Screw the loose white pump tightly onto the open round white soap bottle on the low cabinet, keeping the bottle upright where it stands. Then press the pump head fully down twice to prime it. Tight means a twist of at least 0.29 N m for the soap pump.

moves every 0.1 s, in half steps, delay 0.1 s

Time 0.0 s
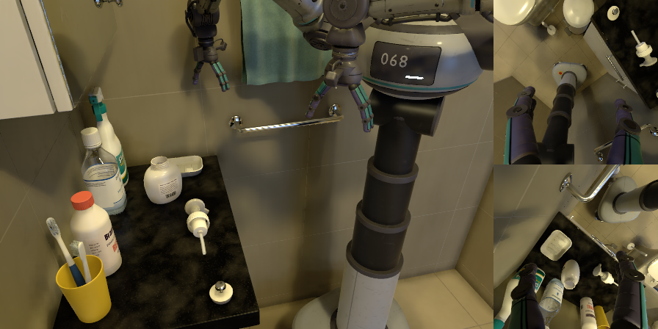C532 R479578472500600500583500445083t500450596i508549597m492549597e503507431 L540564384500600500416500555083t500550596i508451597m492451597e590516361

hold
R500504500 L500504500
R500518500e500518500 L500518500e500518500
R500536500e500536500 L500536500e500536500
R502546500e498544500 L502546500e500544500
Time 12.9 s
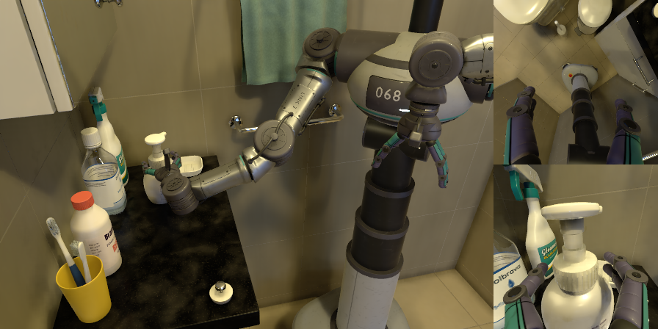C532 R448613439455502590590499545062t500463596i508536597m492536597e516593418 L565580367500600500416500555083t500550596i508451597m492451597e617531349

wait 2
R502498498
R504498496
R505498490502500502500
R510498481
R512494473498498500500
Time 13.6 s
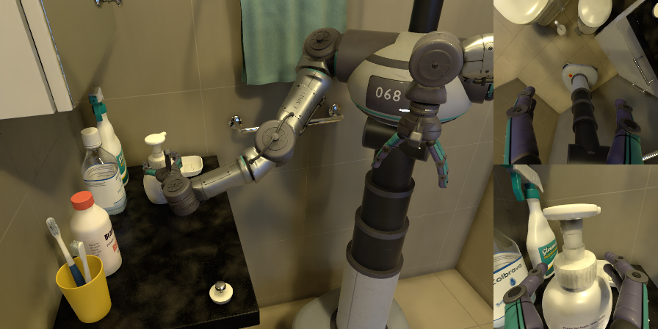C532 R449613437455501589589499545062t500463596i508536597m492536597e517593417 L565580367500600500416500555083t500550596i508451597m492451597e617531349

R514486471492496499500
R514474473483490491500
R510460481475482484500
R507448491466474477500
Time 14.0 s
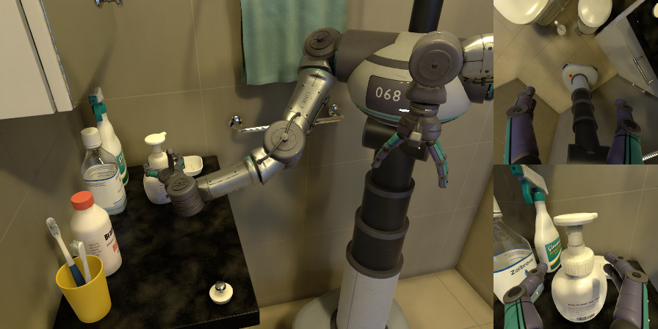C532 R451609431451511586587499550062t500463596i508536597m492536597e526590409 L565580367500600500416500555083t500550596i508451597m492451597e617531349

R506442497459470471500
R504444504461470471500e533458467
R503452506467466471500e515490491
R499464506473460470500e501488494
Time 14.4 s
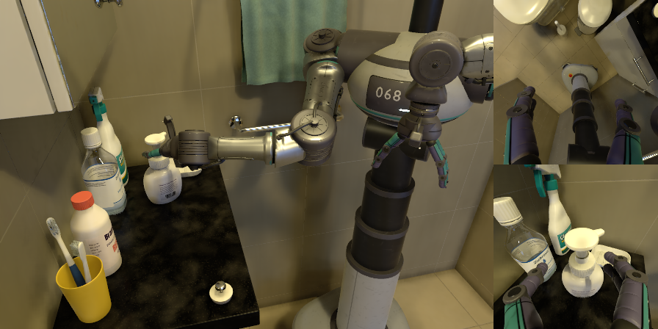C532 R452598431440545566573499568062t500463596i508536597m492536597e534582401 L565580367500600500416500555083t500550596i508451597m492451597e617531349

R497478508477454472500e491472491
R495486510481450471500e479464492
R495492512483448471500e468466497
R495496512487446471500
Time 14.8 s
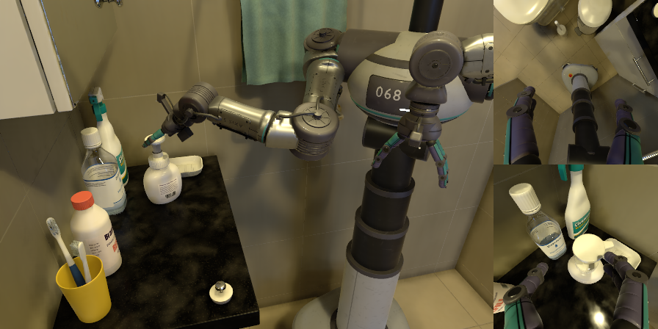C532 R451594432435568534545499589062t500463596i508536597m492536597e530575400 L565580367500600500416500555083t500550596i508451597m492451597e617531349

R493498513491446471500
R493498513495446468500
R493498513497446468500
R493496515499446468500
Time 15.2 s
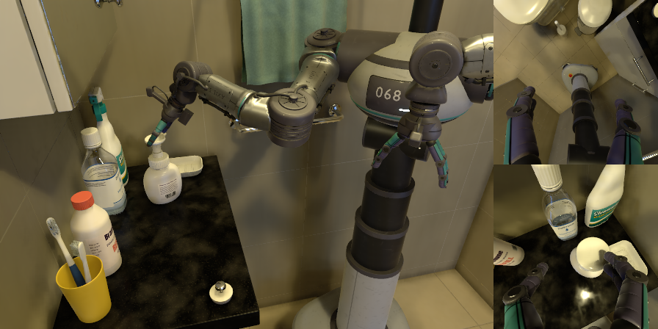C532 R450593435445583504506499600062t500463596i508536597m492536597e517569403 L565580367500600500416500555083t500550596i508451597m492451597e617531349

R493496515503448470500
R493498513507448469500
R493498513509448469500
R493498513512448471500
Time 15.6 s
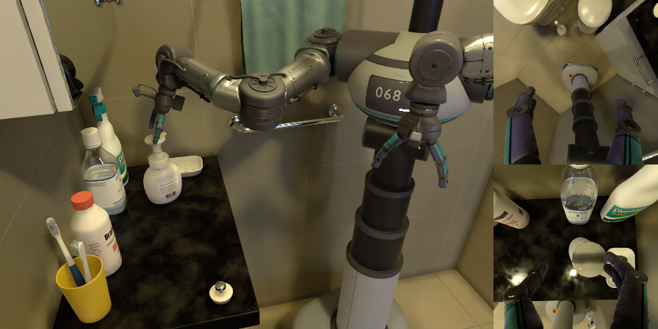C532 R449593437468594490466499594062t500463596i508536597m492536597e506564411 L565580367500600500416500555083t500550596i508451597m492451597e617531349

R493498511516448473500
R493498511518448476500
R495498508516454479500
R497498506515462483500
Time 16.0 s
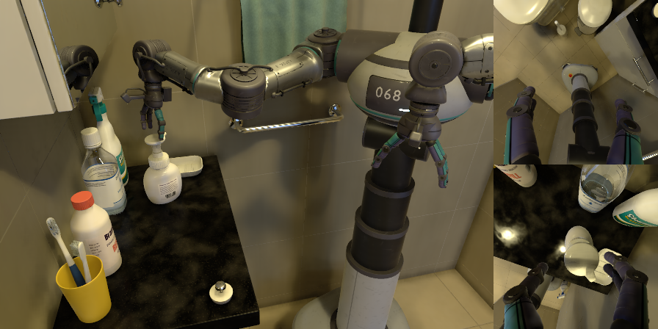C532 R448593439491599493432499573062t500463596i508536597m492536597e499563418 L565580367500600500416500555083t500550596i508451597m492451597e617531349

R497498506511474489500
R498500504507484493500e496490504
hold
hold
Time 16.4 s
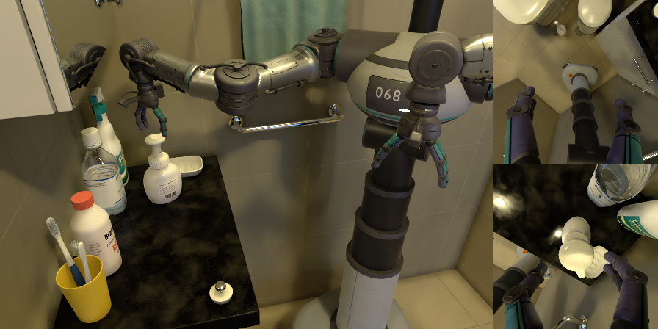C532 R447593441500600500420500560062t500463596i508536597m492536597e498561420 L565580367500600500416500555083t500550596i508451597m492451597e617531349

hold
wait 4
R500504500
R500512500
R500524500
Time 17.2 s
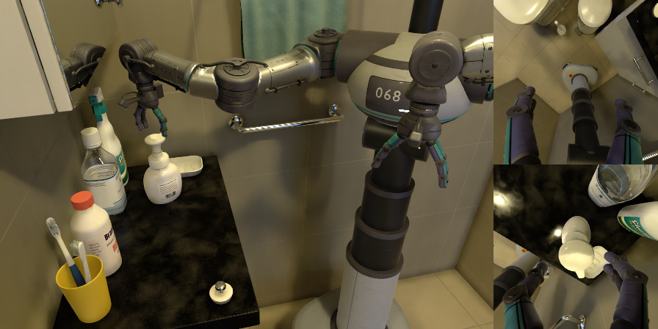C532 R447594440500600500420500560062t500463596i508536597m492536597e498562420 L565580367500600500416500555083t500550596i508451597m492451597e617531349

R500536502
R500546502
R500550500
R500542500
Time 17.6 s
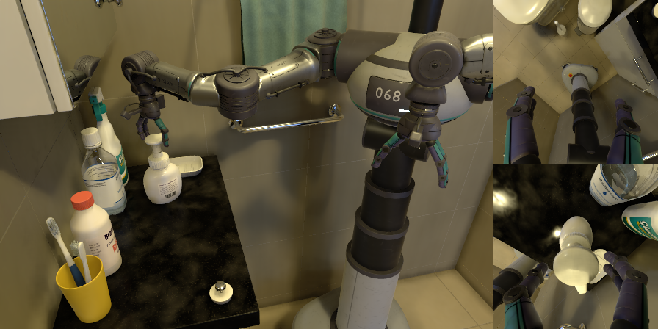C532 R447602441500600500420500560062t500463596i508536597m492536597e499567420 L565580367500600500416500555083t500550596i508451597m492451597e617531349

R500532500
R500520500
R500510500
hold
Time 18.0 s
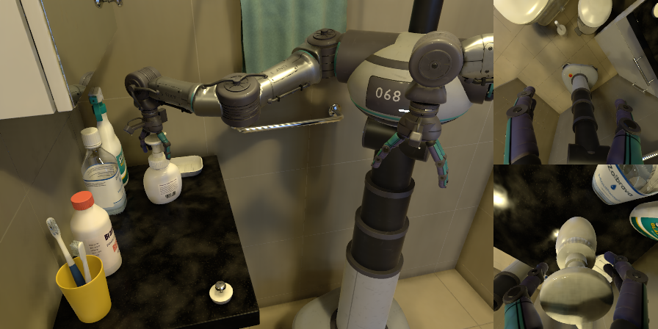C532 R447609440500600500420500560062t500463596i508536597m492536597e499569421 L565580367500600500416500555083t500550596i508451597m492451597e617531349

hold
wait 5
R502502502t500507500i500497500m500496500
R502504502t500510500i500493500m500493500
R500502502t500512500i500490500m500490500
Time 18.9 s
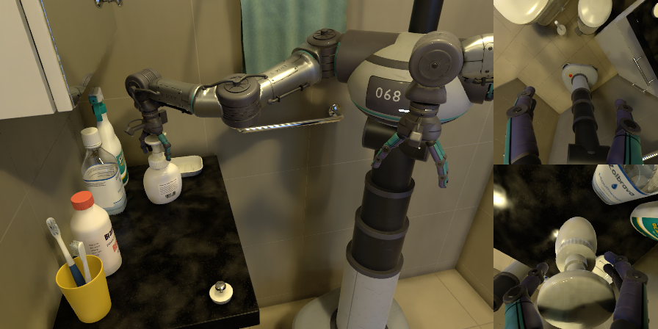C532 R447609441500600500420500560057t500466596i508535597m492534597e499570421 L565580367500600500416500555083t500550596i508451597m492451597e617531349

Ri500489500m500489500
Rt500499501i500488500m500488500
R500500500t500496500i500499500m500499500
R500504500t500503500i500498500m500497500
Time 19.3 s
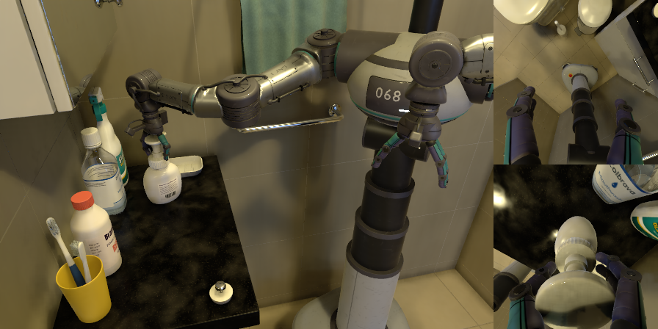C532 R447609441500600500420500560044t500471596i508526597m492526597e499570421 L565580367500600500416500555083t500550596i508451597m492451597e617531349

R502510500
R502512500t500508499i500495499m500494499
R500514500t500508499i500494499m500493499
Rt500508499i500492499m500492499
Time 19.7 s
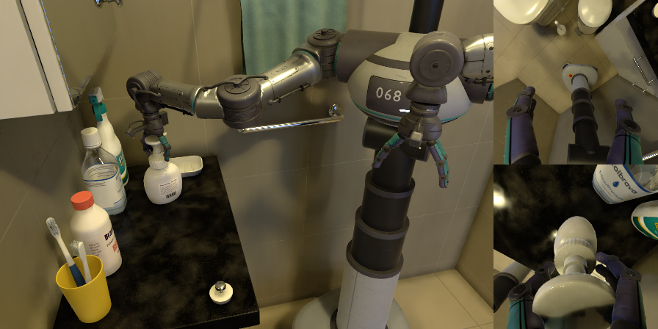C532 R447610441499600500420499560044t500472596i508527597m492527597e499570421 L565580367500600500416500555083t500550596i508451597m492451597e617531349

Rt500509499i500492499m500491499
Rt500510499i500491499m500490499
hold
Rt500513498i500489499m500488499
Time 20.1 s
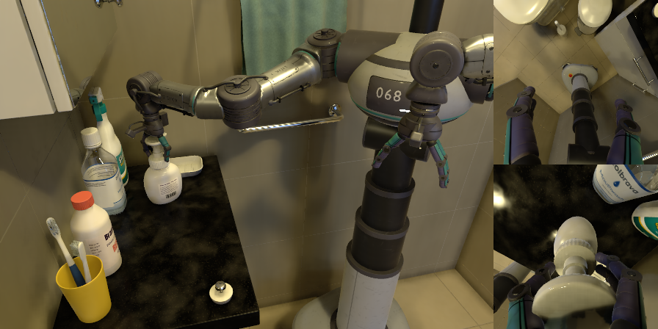C532 R447610441499600500420499560043t500472596i508526596m492526596e499570421 L565580367500600500416500555083t500550596i508451597m492451597e617531349

R500514500t500514498i500488499
R500516500t500515497i500487498m500487498
R500516500t500516497m500486498
R498518502t500516497i500484497m500484497
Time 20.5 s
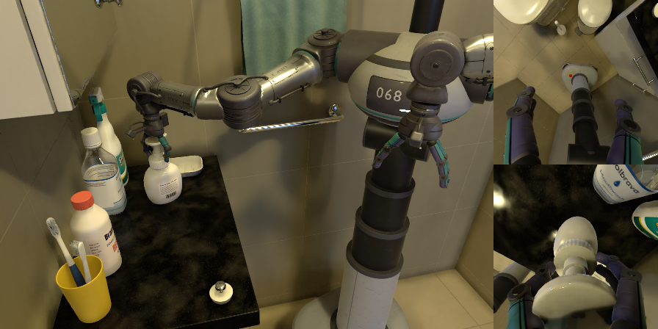C532 R447611441499600500420499560042t500472595i508526596m492526596e499571421 L565580367500600500416500555083t500550596i508451597m492451597e617531349

Rt500517497i500483497m500483497
R500518500t500519496m500482497
Rt500520496i500482497
R500520500498504498500t500521495m500481496
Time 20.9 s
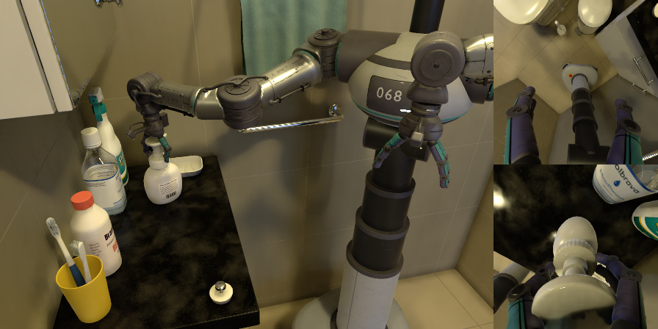C532 R447611441499600500420499560042t500472595i508526596m492526596e499571421 L565580367500600500416500555083t500550596i508451597m492451597e617531349

R500520500498524498500t500522495i500480496m500480496
R500518500500550498500t500523494m500479495
R498520500500578498500t500524493i500479495m500478495
R498520500500598500500
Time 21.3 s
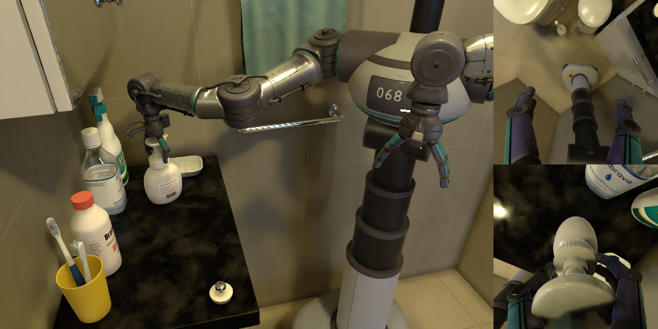C532 R447611441499600500439499579042t500473595i508526596m492526596e499570421 L565580367500600500416500555083t500550596i508451597m492451597e617531349

R500520500500606500500t500526492i500477494m500477494
R498520500498608498500
R498522500498608498500t500528491i500476494m500475493
R498522502500608498500
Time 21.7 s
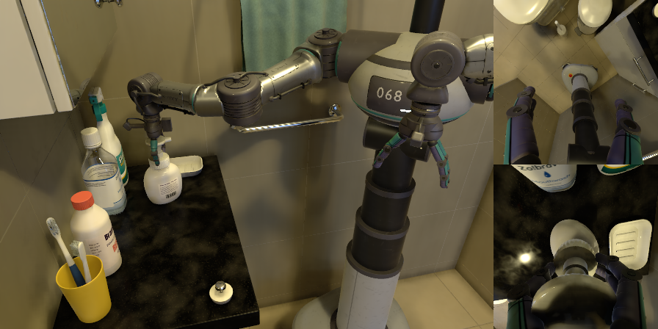C532 R447611441499600500513500599041t500473595i508525596m492525596e499568420 L565580367500600500416500555083t500550596i508451597m492451597e617531349

R498520502500608498500t500530490i500474493m500474493
R498522502500610500500
R498522502500610500500t500531488i500473492m500473492
R498520502498608500500t500532487i500472491m500472491
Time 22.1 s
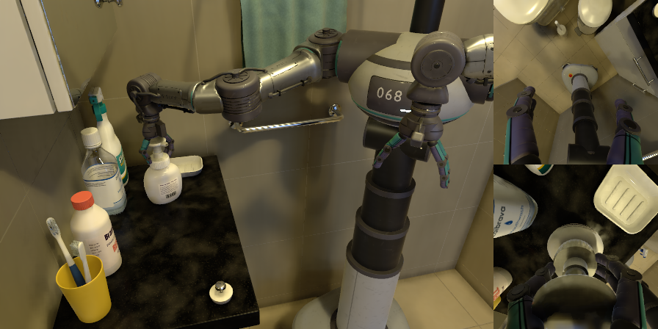C532 R447611441499600501581500558041t500473595i508525596m492525596e499566420 L565580367500600500416500555083t500550596i508451597m492451597e617531349

R498522502498608500500
R498522502500610498500t500534486i500471491m500470490
R498520502500610498500t500534485i500470490
R498522502500608500500t500535484m500469489
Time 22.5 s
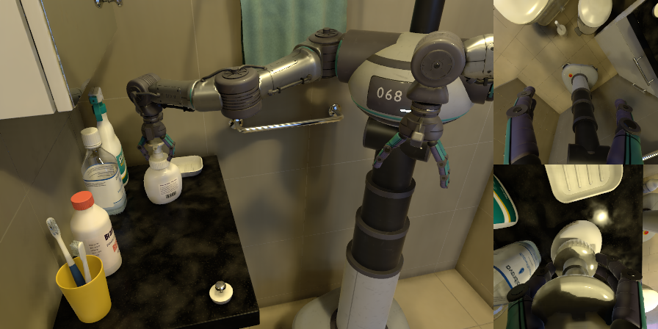C532 R447612441500600501598500481041t500473595i508525596m492525596e498564420 L565580367500600500416500555083t500550596i508451597m492451597e617531349

R500522502500608500500t500536483i500469489
R500520502500610500500m500468488
R500522502500610500500
R500522502500608500500
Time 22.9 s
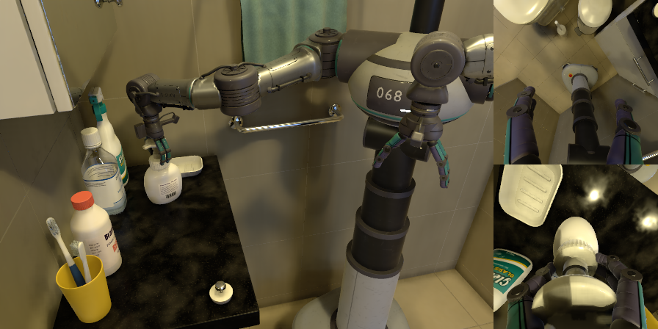C532 R447612441500600500553500415041t500473595i508525596m492525596e498563420 L565580367500600500416500555083t500550596i508451597m492451597e617531349

R500522502500608500500
R500520502500610500500
R500522502500610500500
R500522502500608498500
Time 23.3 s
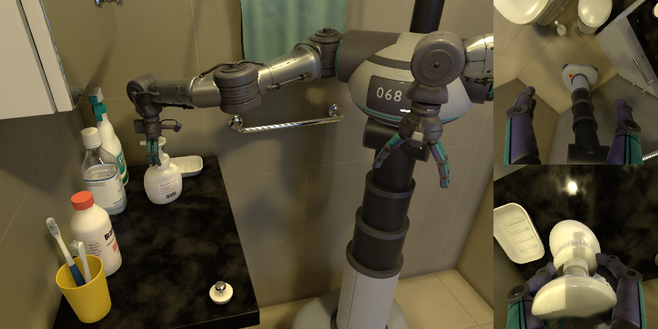C532 R447612441500600500475500403041t500473595i508525596m492525596e498562420 L565580367500600500416500555083t500550596i508451597m492451597e617531349

R500522502500608498500
R500520502500608500500
R500520502500610500500
R500522500500606498500
